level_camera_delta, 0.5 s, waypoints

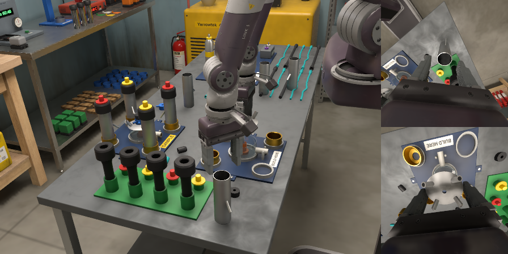R 131 548 1021, 0 100 0, -38 0 -93, 87. L 45 503 727, 0 100 0, -91 0 -42, 63. Base. Camera 681, -3 48 87, 100 6 0

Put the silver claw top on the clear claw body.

R499531499500498500495 L500500500 B500500500
